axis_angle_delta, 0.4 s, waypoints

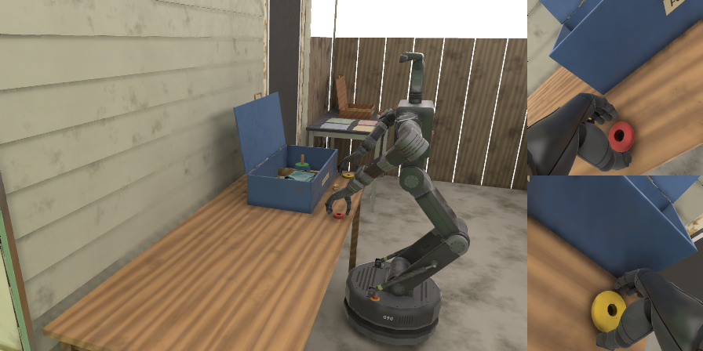R 329 -222 804, 0 0 -100, 100 1 0, 80, tips 15 0 125, 21 95 126, 4 96 125, -12 97 122, -28 97 106. L 271 383 808, 0 0 -100, -100 -1 0, 61, tips 15 -9 125, 21 -84 125, 4 -86 125, -13 -87 121, -28 -89 109. Base. Camera -21 2176 1572, 33 -89 -31, -94 -35 1

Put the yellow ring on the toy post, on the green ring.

right position: 0.0 -0.1 -0.8; rotation: 0.77 -0.06 0.64 0.1; gripper: 8.3; thumb: 0.0 -0.3 0.0; index: 0.0 0.1 0.0; middle: 0.0 -0.1 0.0; ring: 0.0 0.0 0.0; little: 0.0 0.0 0.1
left position: -0.1 0.1 -1.2; gripper: 6.2; thumb: 0.0 0.1 0.0; index: 0.0 -0.1 0.0; middle: 0.0 0.1 0.0; ring: 0.0 -0.1 0.0; little: 0.0 0.0 0.0
base: 0.0 0.0 0.0
